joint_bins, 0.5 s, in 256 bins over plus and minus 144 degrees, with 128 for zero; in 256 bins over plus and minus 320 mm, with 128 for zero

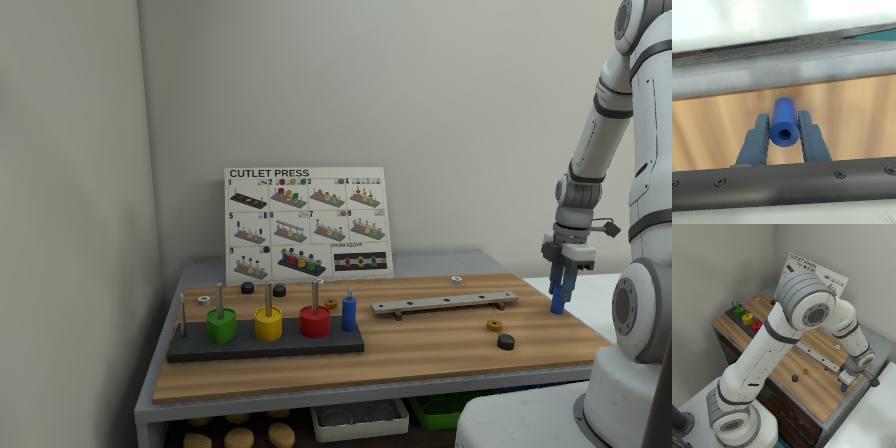R joints 27 29 118 0 33 69, 469 -210 58, 0 0 -100, -100 9 0, 28. Torso joints 511. Base. Camera -292 488 469, 93 -24 -29, -24 -97 3

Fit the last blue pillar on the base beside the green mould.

128 127 128 128 129 128 34 128 128 128 128
